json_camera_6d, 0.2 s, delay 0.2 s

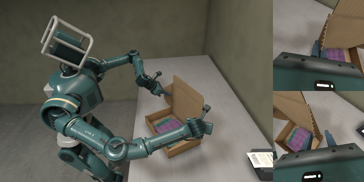R 312 163 818, 43 12 89, 87 19 -45, 42. L 204 16 1071, 82 37 43, 18 54 -82, 2. Base. Camera 828, -11 -82 -56
{"right": {"position": [0.312, 0.163, 0.818], "rotation": [0.220, -0.975, 0.019, 0.874, 0.189, -0.447], "gripper": 0.042}, "left": {"position": [0.204, 0.016, 1.071], "rotation": [0.538, -0.751, -0.382, 0.179, 0.545, -0.819], "gripper": 0.002}, "base": [0.000, 0.000, 0.000]}

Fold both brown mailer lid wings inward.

{"right": {"position": [0.320, 0.163, 0.834], "rotation": [0.217, -0.976, 0.018, 0.875, 0.186, -0.448], "gripper": 0.042}, "left": {"position": [0.204, 0.016, 1.071], "rotation": [0.535, -0.754, -0.381, 0.181, 0.543, -0.820], "gripper": 0.000}, "base": [0.000, 0.000, 0.000]}
